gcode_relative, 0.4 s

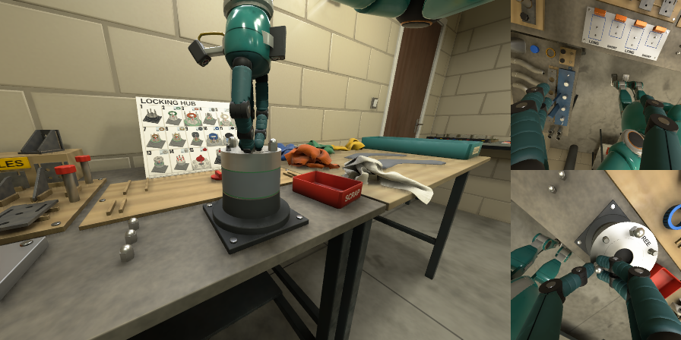R 372 -214 999, 0 0 -100, 61 -79 0, 1, tips 0 -10 145, 12 8 147, -12 8 146. L 339 403 1263, 0 0 -100, 0 -100 0, 126, tips 0 75 145, 12 -74 147, -12 -74 147. Base. Head -40 15. Camera 175 -60 1021, 74 -62 -26, -64 -77 0

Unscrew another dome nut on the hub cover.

T1 G91 G1 X-0.7 Y-2.2 Z0.1 A-0.1 B0.4 C49.9 S0.0
T1 M100 (thumb) 0.0 2.4 -1.1
T1 M100 (index) 0.0 -1.3 -0.4
T1 M100 (middle) 0.0 -2.9 -0.8
